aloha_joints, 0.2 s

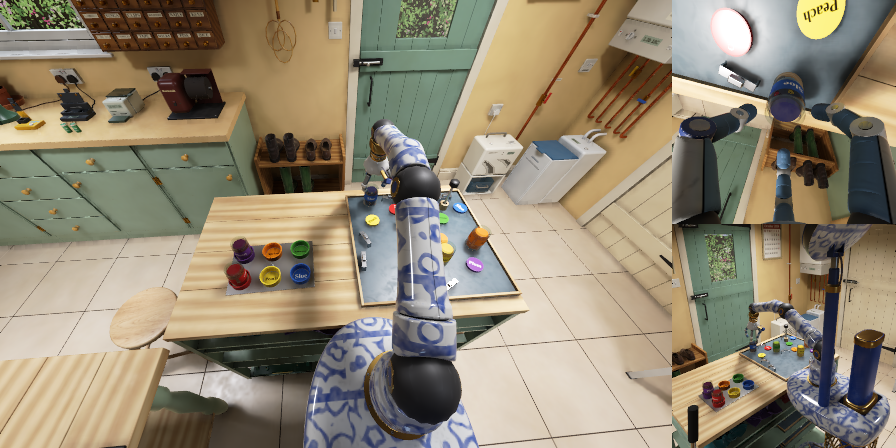R joints 10 60 13 45 -13 63 -75, 743 -58 123, 21 -2 -98, 25 97 3, 70, tips 0 -43 147, 38 22 146, -37 21 147. Torso joints 582. Base. Head -4 50. Camera 17 145 742, 64 -5 -77, -8 -100 0
[0.169, 1.054, 0.225, 0.793, -0.225, 1.095, -1.306, 0.49, 0.000, -0.043, 0.147, 0.038, 0.022, 0.146, -0.037, 0.021, 0.147, 0.582, 0.000, 0.000, 0.000, -0.077, 0.871]

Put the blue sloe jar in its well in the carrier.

[0.170, 1.081, 0.219, 0.836, -0.230, 1.031, -1.299, 0.49, 0.000, -0.043, 0.147, 0.038, 0.022, 0.146, -0.038, 0.021, 0.147, 0.582, 0.000, 0.000, 0.000, -0.076, 0.871]
